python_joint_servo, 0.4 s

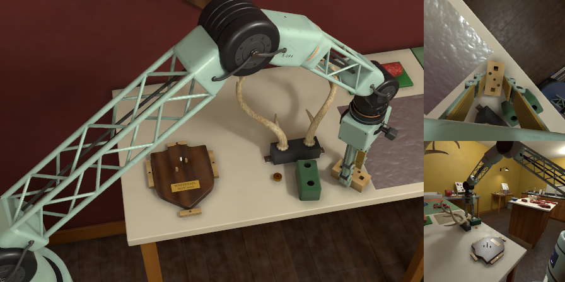R joints -1 54 79 0 47 66, 957 15 35, 0 0 -100, -91 -42 0, 47. Torso joints 144. Camera 188 -734 1312, 27 60 -75, 90 -43 -2
arm.servo_j([-0.016, 0.941, 1.375, 0.000, 0.829, 1.159])
arm.gripper.move(0.047)
torso.move(0.144)

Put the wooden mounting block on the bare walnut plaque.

arm.servo_j([-0.025, 0.865, 1.425, -0.001, 0.851, 1.090])
arm.gripper.move(0.038)
